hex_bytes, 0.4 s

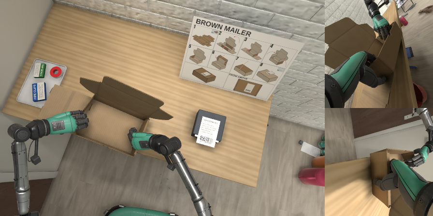R -93 988 139, -13 82 55, -95 5 -31, 6, tips 19 39 124, 19 64 124, 4 57 123, -12 62 121, -28 62 109. L -337 913 172, 10 94 31, -98 15 -13, 39, tips 16 -20 125, 21 -74 125, 4 -74 125, -12 -74 122, -27 -76 109. Base. Camera 1874, 0 97 25, 100 0 0

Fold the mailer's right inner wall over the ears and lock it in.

80E8097F37E97F17BAFFF7EC80280180080080080080080080080080080080080080D81183E8008008009FB800800800800800800800800800800800800800800800800800800
